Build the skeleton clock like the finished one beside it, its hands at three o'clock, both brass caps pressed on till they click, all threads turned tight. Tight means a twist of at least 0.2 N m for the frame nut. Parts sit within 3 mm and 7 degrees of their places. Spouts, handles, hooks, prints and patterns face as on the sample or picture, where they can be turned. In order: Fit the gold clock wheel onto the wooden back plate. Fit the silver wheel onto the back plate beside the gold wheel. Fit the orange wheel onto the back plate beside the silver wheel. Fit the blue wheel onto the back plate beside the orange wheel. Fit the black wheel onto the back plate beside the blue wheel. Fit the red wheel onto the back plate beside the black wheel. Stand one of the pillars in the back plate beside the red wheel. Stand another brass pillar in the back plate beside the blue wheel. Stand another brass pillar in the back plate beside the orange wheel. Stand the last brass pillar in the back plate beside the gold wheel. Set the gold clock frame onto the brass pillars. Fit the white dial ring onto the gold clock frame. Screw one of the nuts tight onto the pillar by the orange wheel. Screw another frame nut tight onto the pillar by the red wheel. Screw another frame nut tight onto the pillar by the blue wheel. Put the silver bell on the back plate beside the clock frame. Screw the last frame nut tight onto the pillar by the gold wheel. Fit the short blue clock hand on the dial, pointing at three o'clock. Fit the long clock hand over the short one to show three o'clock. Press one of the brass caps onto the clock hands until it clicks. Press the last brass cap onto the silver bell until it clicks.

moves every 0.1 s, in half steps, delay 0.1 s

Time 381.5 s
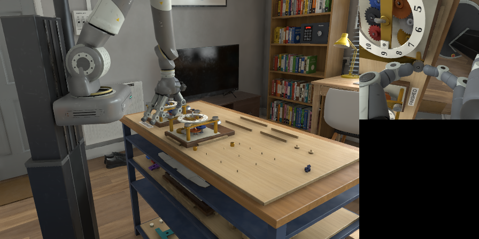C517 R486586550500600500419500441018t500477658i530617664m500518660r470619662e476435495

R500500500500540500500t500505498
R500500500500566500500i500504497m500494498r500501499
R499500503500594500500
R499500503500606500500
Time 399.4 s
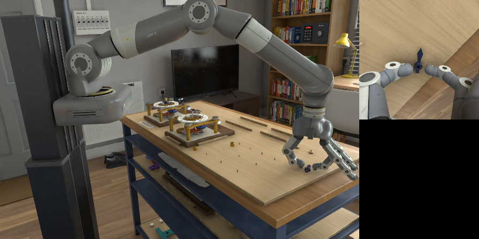C517 R598608455500600500588500453021t500476658i530625657m500520660r470621660e516487475

Rt500504500m500495500
Rt500504500m500495500
Rt500504499m500495500
Rt500504499m500495500
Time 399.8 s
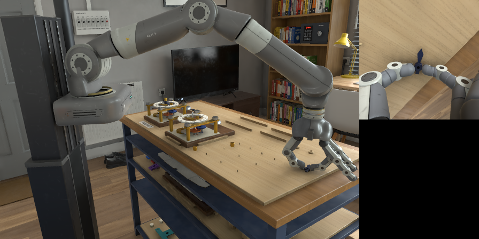C517 R598608455500600500588500453012t500480658i530625657m500515660r470621660e516487475

Rt500500499m500498499
Rt500502498i500497503m500496497r500501499
Ri500495504r500499501
R500498500t500505498i500495505m500494497r500498502
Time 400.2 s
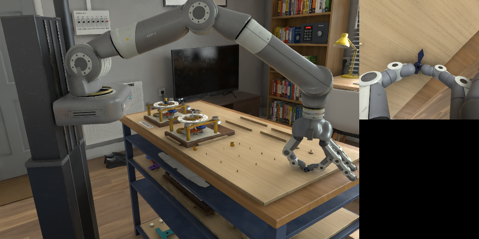C517 R598608455500600500588500453010t500480658i530624658m500513660r470621660e516487475

R498484501i500495504m500493497r500497502
R491470508500506500500i500493505m500492497r500497503
R471460529500518500500t500506497i500493505m500491496r500497502
R448458553500532500500i500493505r500494505
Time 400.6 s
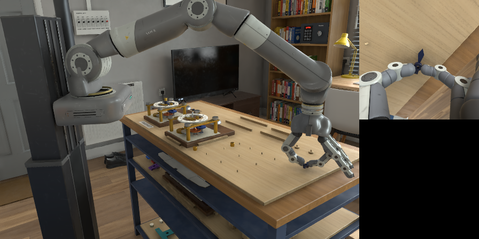C517 R596604457500600500586500450010t500480658i530616664m500513660r470617663e515484476

R430460574500544500500t500507497i500492505m500490495r500493505
R419464583500552500500t500508496i500492505m500489494
R412470587501556502500i500493504m500488494r500498501
R411472588501556502500t500509495i500493504m500487493r500502498
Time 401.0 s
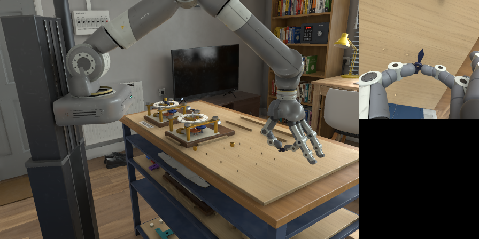C517 R578595476501600500560500420010t500480659i530606670m500513660r470606671e504462492

R411472588499554503500i500493504r500504497
R414472588499554503500i500493504m500486492
R414474588501556502500t500510495i500494503r500503498
R411474588501556502500
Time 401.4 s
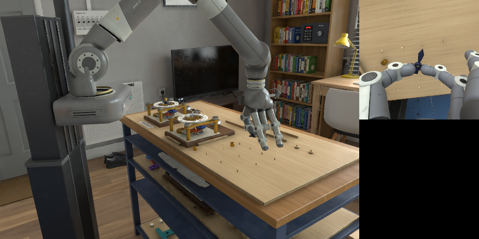C517 R561589493501600500526500404010t500480659i530599674m500513660r470605672e494452503

R411472588499554503500i500497501
R412472590499554503500
R414474588501556502500
R415474587501556502500
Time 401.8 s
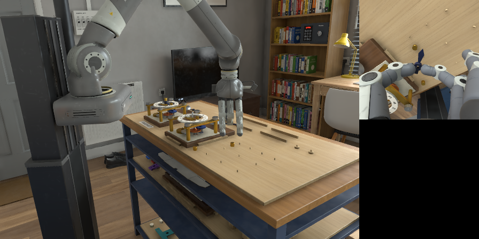C517 R542583512500600500484500401010t500481659i530596676m500513660r470605672e478442516

R417474586499554503500
R416474585499552503500
R422478579501548502500
R430482569501544502500i500499501r500503498
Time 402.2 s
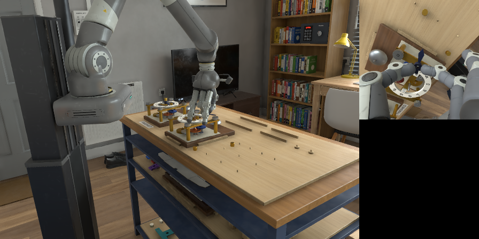C517 R523578531500600500446500416010t500481659i530596676m500513660r470605672e460435525

R441488557498538501500
R454496547498530501500
R471504532501518502500
R486510516501510502500
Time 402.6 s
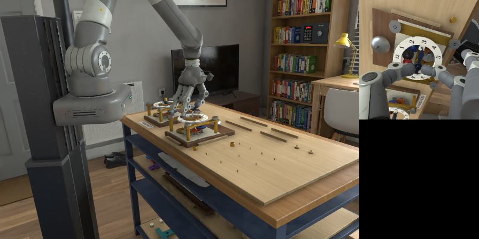C517 R511576543500600500426500433009t500481659i530595677m500513660r470605672e447433529

R496508505
R498502501
hold
hold
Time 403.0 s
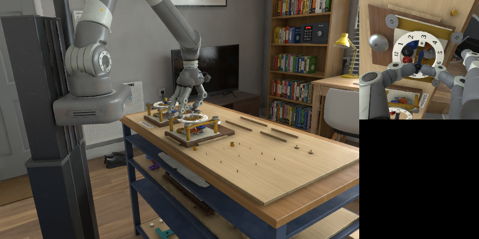C517 R510577544499600500424500435009t500481659i530595677m500513660r470605672e447433530

hold
R498504501
R497510499501502497500
R499512498
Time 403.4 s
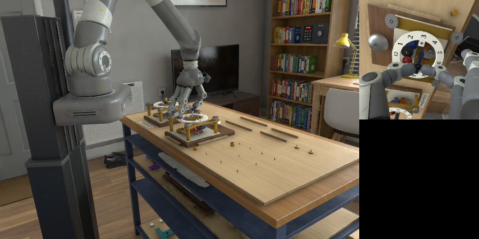C517 R510578544500600500424500435009t500481659i530595677m500513660r470605672e447434530

R499510498
R500510500
R500510500
R500510500
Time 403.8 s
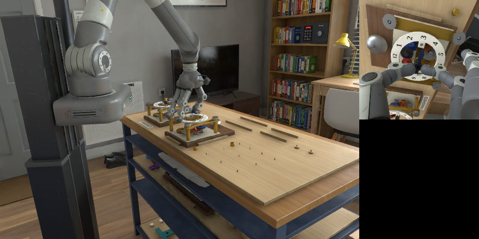C517 R510580544501600500423501436009t500481659i530595677m500513660r470605672e448434531

R500512500
R500512500
R498512501
R498514501
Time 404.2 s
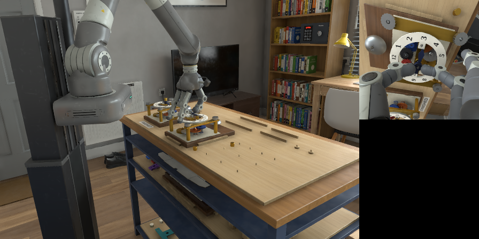C517 R510582544501600500423501436009t500481659i530595677m500513660r470605672e449435532

R500514500
R499512498
R499512498
R500514500
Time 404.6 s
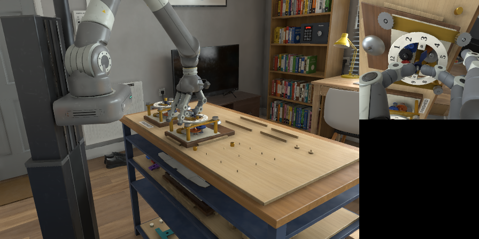C517 R510584544501600500423501436009t500481659i530595677m500513660r470605672e450436534

R500514500
hold
hold
R500500500
hold
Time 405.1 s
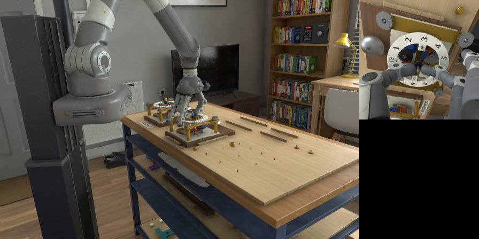C517 R510585544501600500423501436009t500481658i530595677m500513660r470605672e451437534

hold
hold
Rt500506496m500491495r500502499
R500504500t500501499m500498499r500501500
Rt500499500m500501500
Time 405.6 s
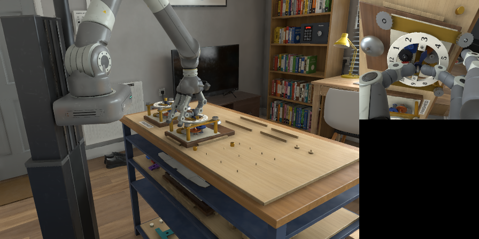C517 R510585544501600500423501436009t500481658i530595677m500513660r470606672e451437534

R499504498t500497500m500503500
Rt500496500m500504500
Rt500494500i500504498m500507500r500503498
Rt500494500i500517491m500506500r500508494
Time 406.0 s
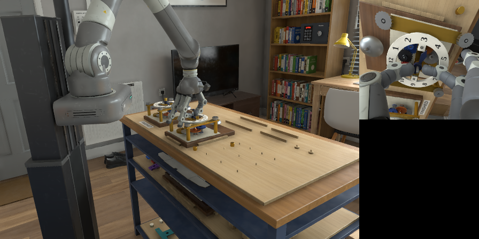C517 R510586544501600500423501436015t500478658i530595677m500516660r470605672e451437534

Rt500498500i500523486r500514490
Ri500521486r500511492
Rt500501500r500510493
R502496499t500501500i500509493r500510491
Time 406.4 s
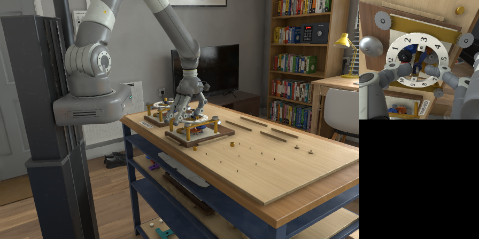C517 R510586544501600500423501436023t500475658i530617663m500521660r470615666e451437534

R500484500500502500500t500501500i500506495
R500476500500512500500r500507494
R500482500500530500500
R501494502500542500500i500503497
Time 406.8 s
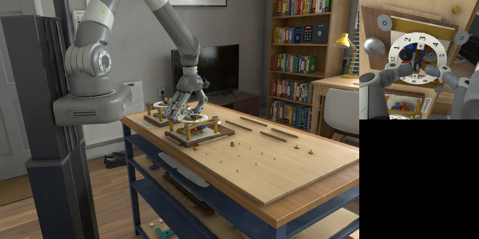C517 R510582544501600500417501445022t500476658i530622660m500521660r470625657e448436534

R502504503498544501500
R501510502499536503500
R500516500500518500500
R501516497
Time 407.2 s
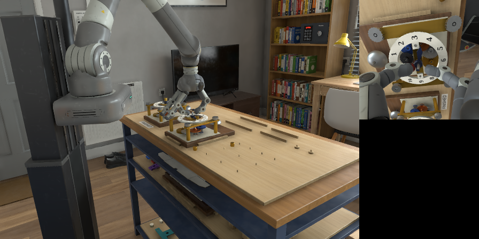C517 R510584545500600500405500468022t500476658i530622659m500521660r470625657e448438538

R499510498500500500500
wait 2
Rt500502500i500502498m500498500
Rt500505500m500495500
R500500500500498500500
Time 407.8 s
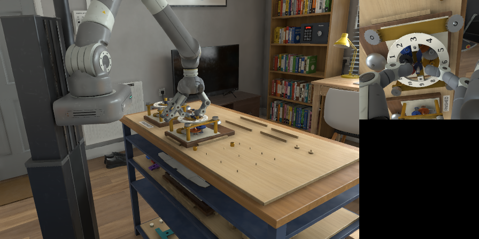C517 R510585544500600500405500468021t500477658i530622660m500520660r470624657e449439539

Rt500504500i500503497m500495500
R500500500500498500500t500504500m500495500
Rm500495500
Rt500499500m500499500
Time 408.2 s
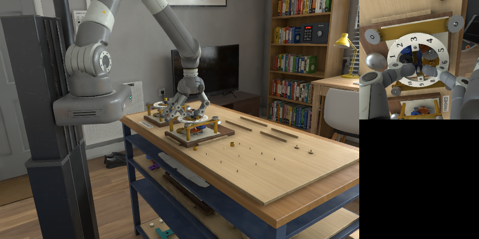C517 R510585544500600500406500467011t500481658i530621660m500515660r470624657e449439539

R499500498500498500500t500502498i500502498m500495497r500499501
R499500498500492500500i500500499r500497503
R500500500500484500500t500504498i500499500m500495498r500496504
R500500500500478500500i500499500m500494498r500495504
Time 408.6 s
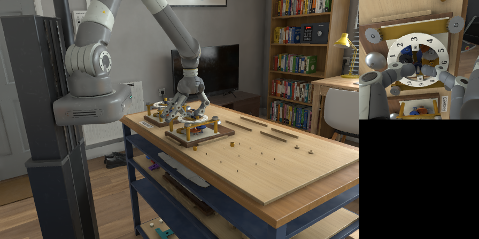C517 R510585544500600500407500464010t500480658i530619662m500514660r470624658e449439538

R500500500500472500500t500505497i500501500m500494497r500495504
R500500500500474500500i500501499m500493496r500497503
R500500500500480500500t500506497i500501499m500492496r500499501
Ri500497502m500491496r500499500
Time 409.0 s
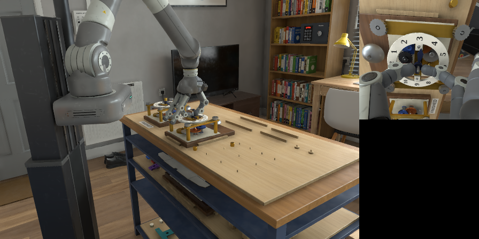C517 R510585544500600500416500446010t500481658i530616665m500514660r470615665e450438536

Rt500507496i500494504m500490495r500498501
Ri500493504m500489495r500497502
Rt500508496i500493504m500489494r500493505
Rt500506497i500496502m500491496r500494504
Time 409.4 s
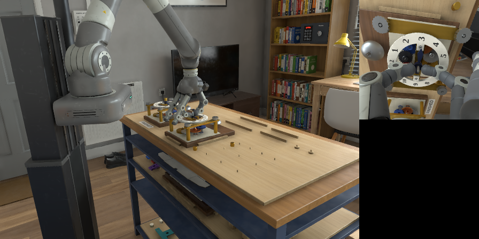C517 R510585544500600500418500443010t500481658i530611668m500514660r470613666e450438536

Rt500502499i500502499m500497499r500499500
Rt500499500i500504498m500501500r500504497
R500500500t500497500i500504498m500502500
Rt500496500m500504500
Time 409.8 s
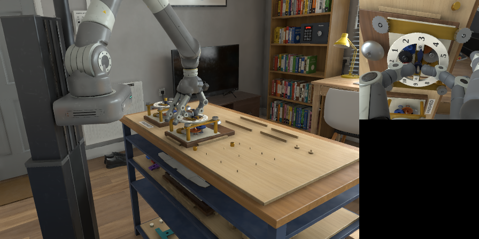C517 R510585544500600500417500444011t500481658i530611668m500514660r470611668e450438536

Rt500494500i500503498m500508500r500504498
Rt500492500i500508494m500511500r500507495
Ri500510492r500509493
Ri500509493r500507494
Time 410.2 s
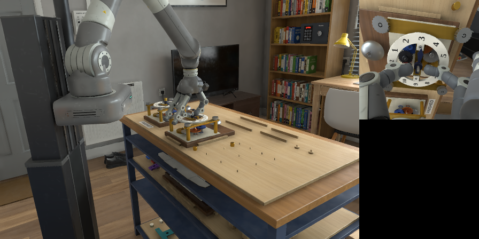C517 R510585544500600500417500444023t500475658i530614666m500521660r470616664e450438536

Ri500506495r500505495
Rt500499500i500504497r500503497
Rr500503498
R500496500i500502498
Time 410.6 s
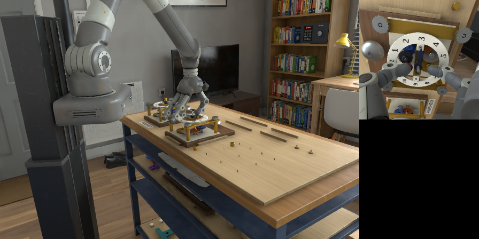C517 R510585544500600500417500444032t500471658i530623659m500527660r470623658e450438536

R500484500
R501466502500496500500
R501444516500482500500r500502498
R500430535500464500500r500502498
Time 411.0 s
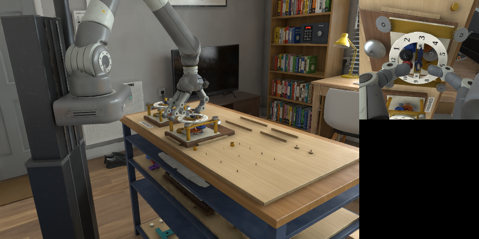C517 R510580545500600500419500441033t500471658i530625657m500527660r470623659e446434532

R503446555500442500500
R505472570501428502500
R507494576501420502500r500503497
R505506577500420500500
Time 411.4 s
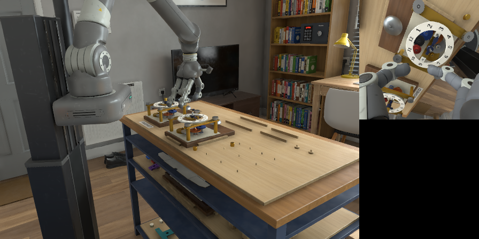C517 R511570556500600500447500415033t500471658i530625657m500527660r470623659e445433529

R502512576500420500500
R503514578501420502500
R505516577501420502500
R504518575503422501500
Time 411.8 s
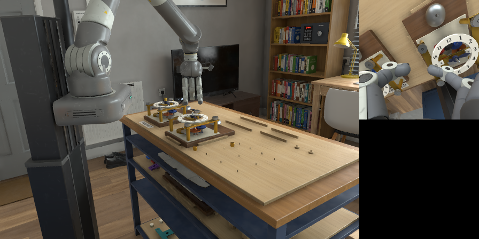C517 R512573573499600499507499400033t500471658i530625657m500527660r470623659e450437535

R504516575502422499500
R504516575500420500500
R503516578501420502500
R505516577503422501500
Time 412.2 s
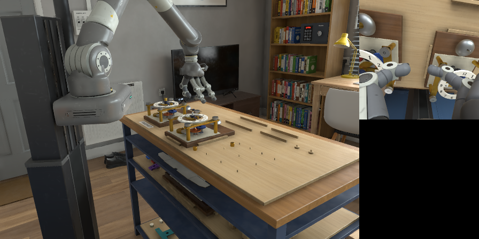C517 R513576589499600498563499423033t500471658i530625657m500527660r470623659e456444541

R504516575502422499500
R504516575500420500500
R504516575500420500500
R504516575500422500500
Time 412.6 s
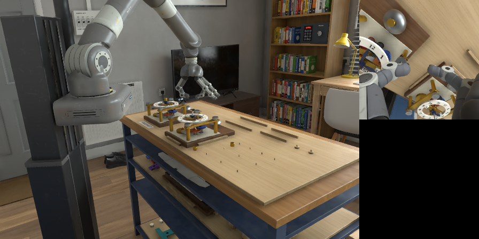C517 R514580607499600498596500474033t500471658i530625657m500527660r470623659e463452548

R502516576502422499500
R504516575502420499500
R504516575500420500500
R504516575500422500500
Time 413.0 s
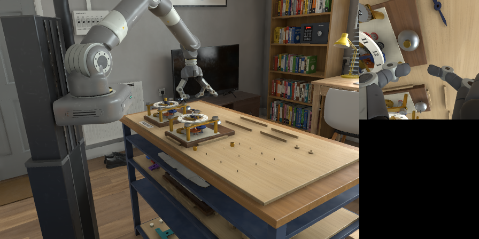C517 R515584623501600497594500534033t500471658i530625657m500527660r470623659e468463554

R504518575502422499500
R504522575502422499500
R505528572502424499500
R503532566502428499500
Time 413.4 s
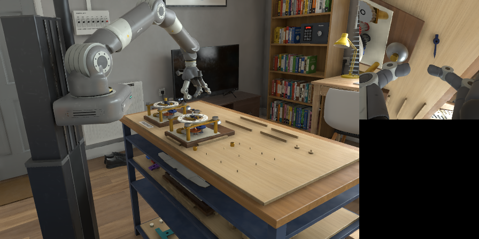C517 R515588640502600498558500582033t500471658i530625657m500527660r470623659e473478561

R502538553502442499500
R501542539502458499500
R500538523502478499500
R501526509502492499500
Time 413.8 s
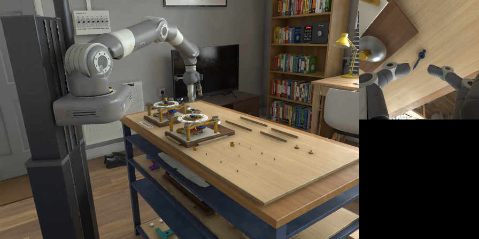C517 R516596652503600499517500599033t500471658i530625657m500527660r470623659e474496568

R502512499
R502502499
hold
hold
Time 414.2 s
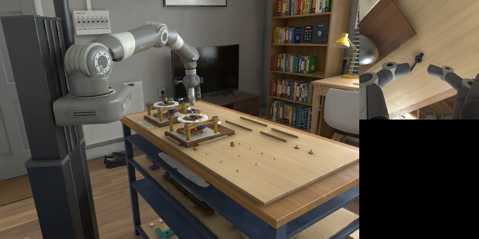C517 R516600653503600500513500599033t500471658i530625657m500527660r470623659e474499569

R499510498500502500500t500504500m500496500r500502498
R500522500500504500500t500505500m500495500
R500532500499504498500t500505500m500495500
R500534500499504498500t500504500m500495500
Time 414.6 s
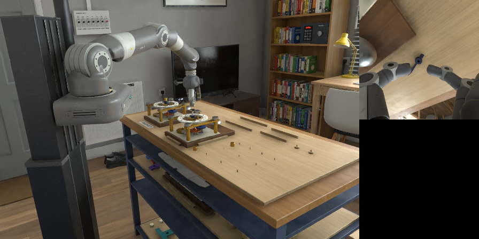C517 R516602653503600500514500599028t500473658i530625657m500524660r470622660e474501569

R499526498500502500500t500503500m500495500
R502514499t500503500m500495500
Rt500503500m500495500
Rt500504500m500495500
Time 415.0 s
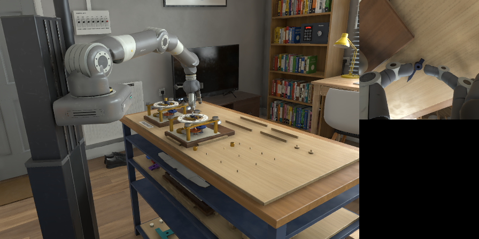C517 R516608653504600499516500599017t500477658i530625657m500518660r470621660e474505570

Rt500504500m500495500
Rt500504500m500495500
R500500500t500505499m500495500
Rt500501499m500498499
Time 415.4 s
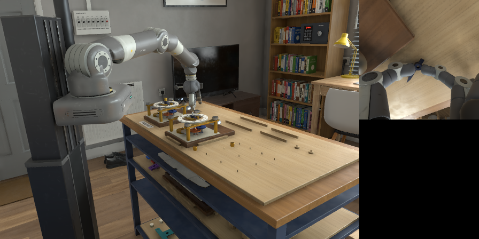C517 R516608653504600499516500599010t500480659i530625657m500513661r470621660e474505570

Rt500504496i500495504m500493495r500501499
Rt500507495i500493506m500488492r500497503
R500498500t500508495i500493506m500486492r500493506
R499482498t500509495i500492506r500491507
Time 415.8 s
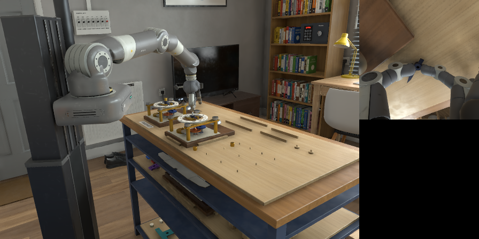C517 R516608653504600499516500599009t500480658i530621660m500513660r470620661e474505570

R500462496i500492506r500492506
R499436479500496500500i500492506r500494505
R498422459500490500500i500492505r500496503
R498426436500486500500i500492505r500497502
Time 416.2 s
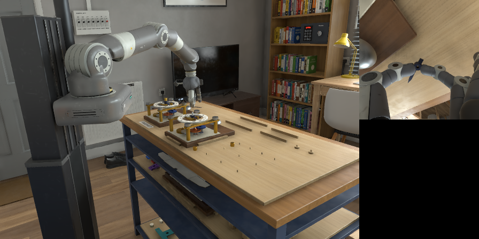C517 R516600652504600499515500599009t500480659i530612667m500513660r470611668e474497568

R495444419498482501500i500492505
R494456410498480501500i500492505
R493464396498476501500
R494470384498474501500r500498501
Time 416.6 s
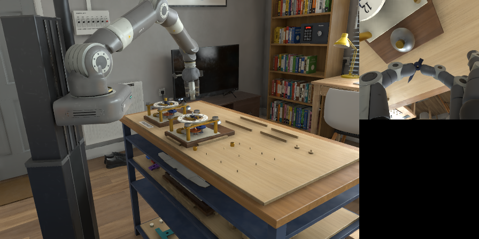C517 R515587635504600500502499600009t500480659i530603673m500513660r470608670e476472556

R493472375498472501500
R493474370498472501500
R493476370498472501500i500499500r500497502
R493476370497472502500
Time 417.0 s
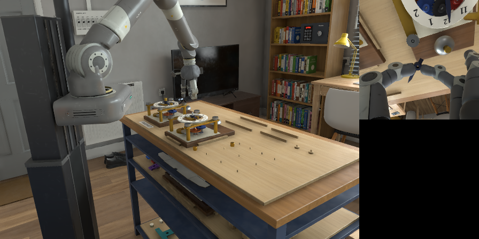C517 R514581609505600502480499598009t500480659i530600675m500513660r470606671e476452537

R493474370497470502500
R493474370498470501500i500498501r500499500
R494476368498472501500
R493478370498472501500i500497501
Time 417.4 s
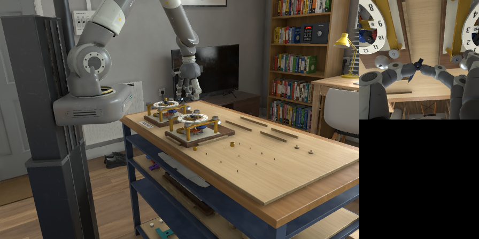C517 R512575580504600502459500591009t500480659i530598675m500513660r470603673e471438517

R495486381498472501500r500497501
R496494394497476502500r500495502
R495508416497482502500
R498520440498486501500i500499500r500495502
